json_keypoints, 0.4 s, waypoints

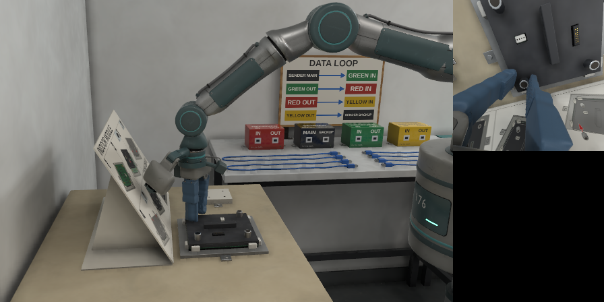R 725 -125 37, 0 0 -100, 57 82 0, 24. Base. Camera 822 932 498, -16 -95 -27, -99 16 2
{"arm": {"points": [725.7, -125.4, 157.1, 712.9, -142.8, 37.1, 737.6, -107.0, 37.2]}, "base": [0.0, 0.0, 0.000]}

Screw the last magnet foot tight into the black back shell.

{"arm": {"points": [721.5, -121.2, 157.6, 721.0, -142.8, 37.6, 720.8, -99.3, 37.7]}, "base": [0.2, -0.2, 0.000]}
